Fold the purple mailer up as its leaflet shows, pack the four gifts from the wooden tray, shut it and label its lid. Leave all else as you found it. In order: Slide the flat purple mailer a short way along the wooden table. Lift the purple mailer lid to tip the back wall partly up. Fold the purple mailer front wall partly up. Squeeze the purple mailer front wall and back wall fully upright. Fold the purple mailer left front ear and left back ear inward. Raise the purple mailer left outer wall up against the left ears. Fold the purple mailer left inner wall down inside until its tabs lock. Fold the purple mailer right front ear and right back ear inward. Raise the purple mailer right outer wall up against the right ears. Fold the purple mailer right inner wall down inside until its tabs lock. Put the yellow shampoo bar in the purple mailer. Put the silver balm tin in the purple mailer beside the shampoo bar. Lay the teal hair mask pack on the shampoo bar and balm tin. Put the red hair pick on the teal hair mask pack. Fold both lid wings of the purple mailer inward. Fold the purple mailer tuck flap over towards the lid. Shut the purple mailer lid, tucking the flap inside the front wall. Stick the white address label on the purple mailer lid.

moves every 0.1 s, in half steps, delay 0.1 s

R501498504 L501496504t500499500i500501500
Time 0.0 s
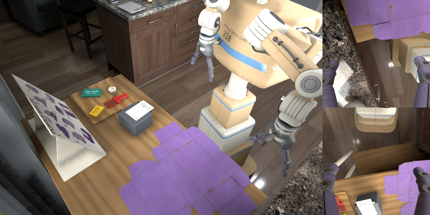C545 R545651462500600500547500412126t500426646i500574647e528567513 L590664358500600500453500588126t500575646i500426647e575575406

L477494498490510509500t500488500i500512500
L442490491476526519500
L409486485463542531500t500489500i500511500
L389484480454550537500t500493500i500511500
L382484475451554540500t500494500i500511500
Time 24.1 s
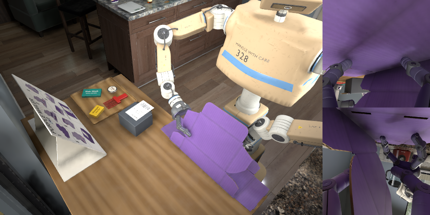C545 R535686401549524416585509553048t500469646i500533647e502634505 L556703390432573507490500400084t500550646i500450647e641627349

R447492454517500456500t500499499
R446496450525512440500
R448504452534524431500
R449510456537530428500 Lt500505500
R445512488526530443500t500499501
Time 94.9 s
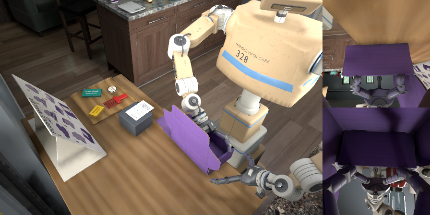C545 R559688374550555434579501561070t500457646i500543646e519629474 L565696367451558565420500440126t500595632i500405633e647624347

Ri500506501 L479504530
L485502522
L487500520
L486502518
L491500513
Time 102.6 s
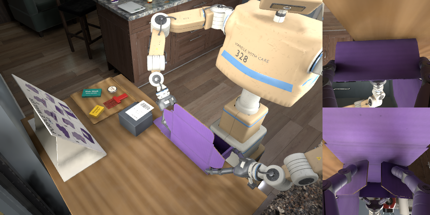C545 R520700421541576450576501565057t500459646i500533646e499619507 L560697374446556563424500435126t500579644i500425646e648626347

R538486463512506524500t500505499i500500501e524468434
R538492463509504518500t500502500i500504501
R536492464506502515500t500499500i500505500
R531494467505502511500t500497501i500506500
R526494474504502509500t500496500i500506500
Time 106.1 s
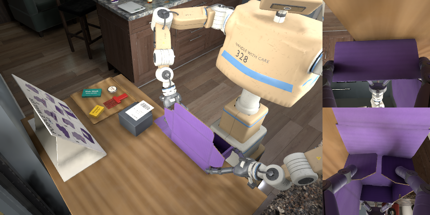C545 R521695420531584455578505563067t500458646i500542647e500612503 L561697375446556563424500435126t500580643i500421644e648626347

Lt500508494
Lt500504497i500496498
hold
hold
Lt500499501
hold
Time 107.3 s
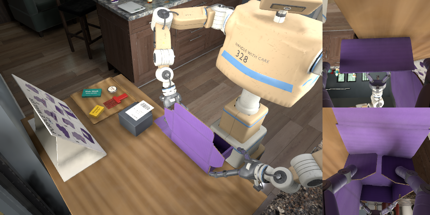C545 R521695420531584455578505563067t500458646i500542647e500612503 L565693370446556563424500435126t500587639i500414639e651623346

hold
L501496502
hold
hold
hold
R502490508t500488500i500512500 L515474500500488494500t500487507i500513507
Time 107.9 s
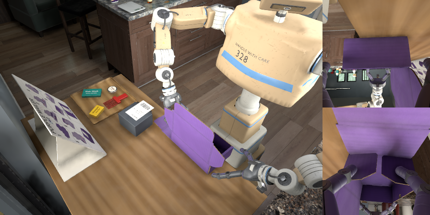C545 R521695420531584455578505563067t500458646i500542647e500612503 L566692369446556563424500435126t500587639i500414639e653622346

R501484512500502500500t500483500i500516500 L526454497499476488500
R501478518500504506500 L530444503497464482500t500488506i500513506
R497478521499504513500i500508499 L523450508498458478500t500493502i500511503
R493478527499506519500 L510460516499452473500t500495501i500513501
R491480529498508525500 L497474521499452471500t500496500i500512500
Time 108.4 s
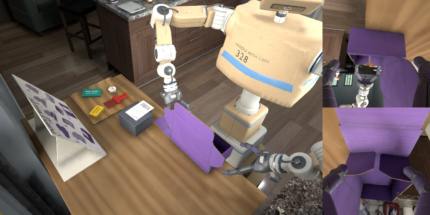C545 R521691423526585454579509561098t500442646i500557647e499609507 L571683368440564548442507419126t500572646i500428646e666616346

R490480534500510533500 L490482525497452472500t500495500i500511500
R489482538502512539500 L489484528497450472500t500490500i500511500e459466500
R487482538501512543500 L491484527497450474500t500490500i500512500e445460502
R488480540502512545500 L489486528499450471500t500491500i500511500e423452508
R488480540501514543500 L484488527499452471500t500493500i500511500e407452514
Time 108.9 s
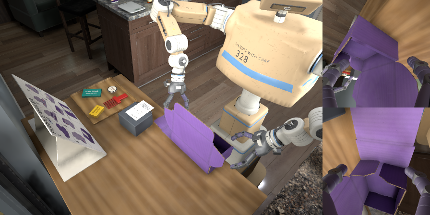C545 R517687431495588453578533554100t500441646i500558647e500601509 L569679373442579520486515402097t500560647i500447647e661608346

R486484541501514543500 L479490528497452472500t500493500i500512500
R489494544501512543500 L467494533497450474500t500492500i500512500
R492510550502512541500 L456504536497450474500t500491500i500512500
R500528546501508527500 L446510537498456476500t500491500i500511500
R505544536499504513500 L444512538498460478500t500491500i500505500
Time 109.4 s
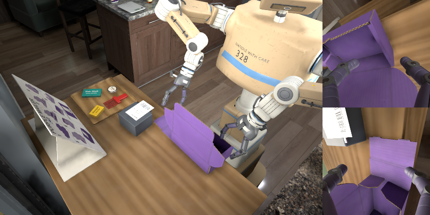C545 R513685442458579456565560546100t500441646i500558647e508593494 L562678380460592497532511406068t500548647i500464647e633597354

R507550527501502504500e511542462 L444518538497462480500t500492500i500505500
R507544517 L447524535497466482500t500489500
R505536511 L458540530498474486500t500488500
R503528505 L474552519498482492500t500495499i500510498
R502520501 L490558509t500496500i500501500
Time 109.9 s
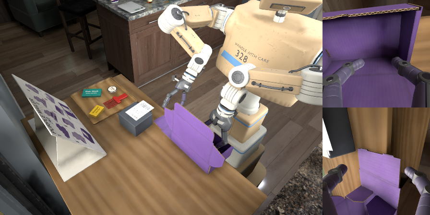C545 R513696448453577456563564545100t500441646i500558647e511603484 L548685388480597486561501421045t500533647i500471647e606598373

R504516499 L499558502t500498500i500499500
R504508501 L502552499e491530504
L502540499e491524506
L502530501500500500500
L504524501
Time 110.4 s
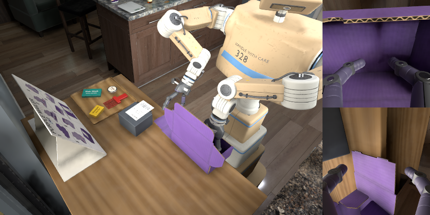C545 R513701448453577457563564545100t500441646i500558647e510607485 L546699389482597484564500423040t500529646i500473647e601607377

L504520501
L504518499
hold
hold
Li500499501
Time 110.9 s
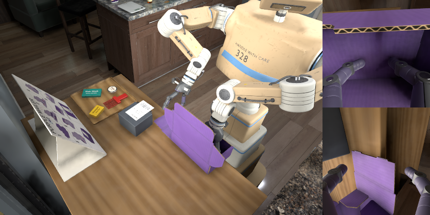C545 R513700449453577456563564545100t500441646i500558647e510607485 L547703389481597484564500423040t500529646i500472646e601610377

hold
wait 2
R503496497
Li500499502
hold
hold
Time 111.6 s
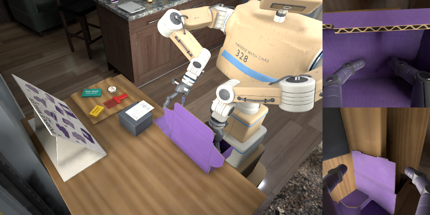C545 R513700448453577456563564545100t500441646i500558647e510607485 L547703389482597484564500423040t500529646i500472646e601610377

R494496491 Lt500499500i500498502
R485494483e479508530
R480484480498494501500e465510557
R483470482496486501500
R494454485494476502500
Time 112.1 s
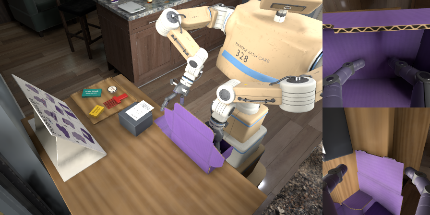C545 R510699445453577456562564546100t500441646i500558647e506608491 L547703389481597485564500423040t500529646i500473646e601610377

R507440488492468500500 Li500497502
R517434485491464498500
R522436480491462498500i500498501
R524440473493460496500i500497501
R525444469496458491500
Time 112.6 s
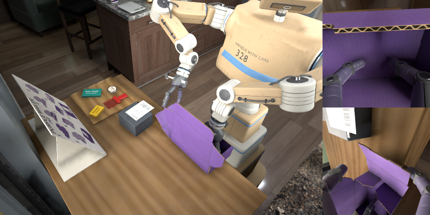C545 R511686441468574441548567557102t500441646i500560646e499603514 L547703389481597485564500423040t500529646i500473646e601610377

R522452457501450481500i500496501
R515462446509448471500 Li500496503
R499472440514468459500i500496500
R489480441519496454500i500496500 L504514499
R493482448515524455500i500496500e507492447 Lt500498500
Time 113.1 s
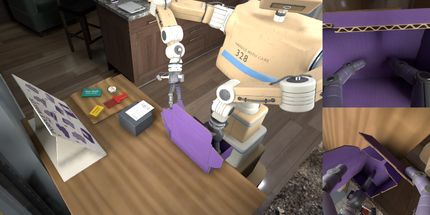C545 R515675429507578438536556575101t500441646i500559647e498601523 L546703389481597485564500423040t500529646i500473646e601610377

R503482458507546465500 Li500495502
R518482460499554480500
R531482461496552491500
R528488474497532497500 Li500494503
R513494488498512499500 Lt500497501
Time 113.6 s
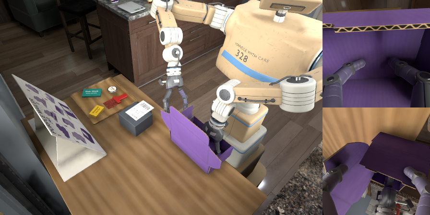C545 R517671418507579439573538557097t500442646i500556647e500600511 L546703389481597485564500423040t500529646i500473646e601610377

Ri500500501
Rt500498499 L502514501
Ri500501500 Lt500498500i500494502
hold
R500500500t500498500
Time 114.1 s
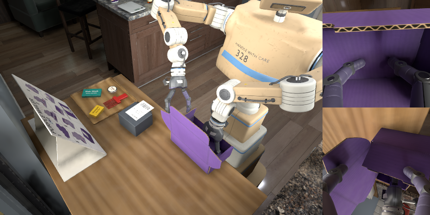C545 R519671416504578438576538553097t500442646i500556647e500600510 L547703389482597484564500423039t500528647i500473647e601610377

R500502500i500502499
Ri500502500
Rt500498500i500502500 Lt500498499
hold
Lt500498499i500493502
R499502504504512491500t500513500i500489500
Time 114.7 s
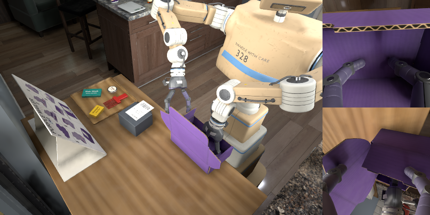C545 R518671416504578438576538553100t500441646i500558647e500600510 L546703389481597485564500423039t500529646i500473646e601610377

R495512514508534475500
R495518520509552463500i500488500
R498520523510556458500t500505500i500488500
R504518524509558454500i500488500e495514512 Lt500498500
R510518522509556454500t500504500i500488500
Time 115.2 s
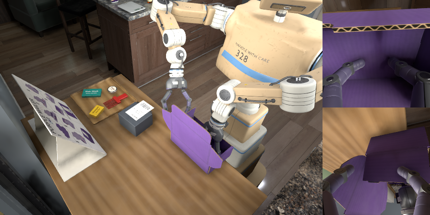C545 R517675421504581442597511522072t500454646i500543647e499603511 L547703389481597485564500423040t500529646i500472646e601610377

R513516517509554456500t500506500i500495500 Li500492502
R517514516511556454500t500509500i500496500 Li500492503
R521512515511556454500t500504500i500493499
R524510512509556456500t500513498i500479495
R526510506509556454500t500521495i500469490 Lt500498501
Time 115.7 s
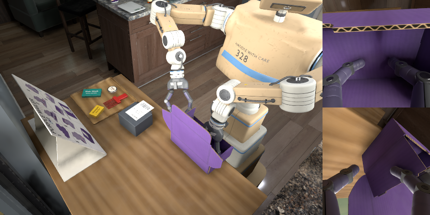C545 R521680425510583446592471472051t500462646i500531646e498607514 L547703389481597485564500423040t500529646i500472646e601610377

R531510498506554453500t500502500i500506501e498520501
R530512490505548455500t500494502i500519505
R528514482503538464500i500529506 Li500492503
R523514477503524479500i500521502
R518514475505510495500i500518501 Li500491503
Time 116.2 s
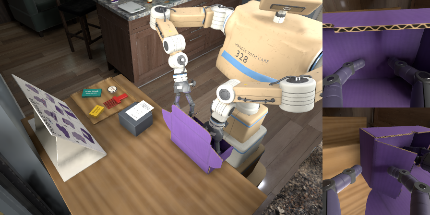C545 R528683424517581444556445438045t500467646i500529646e498613513 L547703389482597484564500423039t500528647i500473646e601610377

R514514476507502504500i500514501
R511516479508500508500
R508518483509500510500i500504501 Lt500499499
R505520486509500510500i500500501
R503516489508500506500i500496501
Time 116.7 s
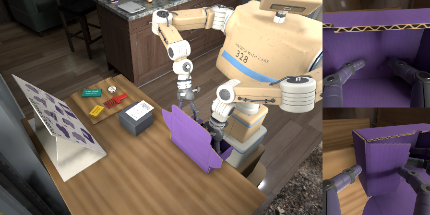C545 R530688419513585449556451433061t500466646i500544647e500614503 L547703389481597485564500423039t500529646i500473647e601610377

Ri500494500 Li500490503
Ri500492500
R501498502501500502500i500491499
Ri500490499
Rt500504500i500496499
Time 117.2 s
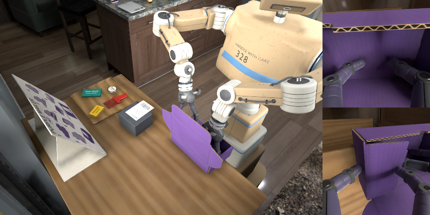C545 R530690417511587451557454432056t500466646i500539647e501614499 L547703389481597485564501423039t500528646i500473646e601611376

R502502499505500503500t500512500i500487500 Li500489502
R501504498510500508500t500512500
R501504496513500511500t500498500i500488500 Lt500499501
R502504493514498513500t500503499i500492499 Li500489503
R502504493514500513500t500508497i500492497
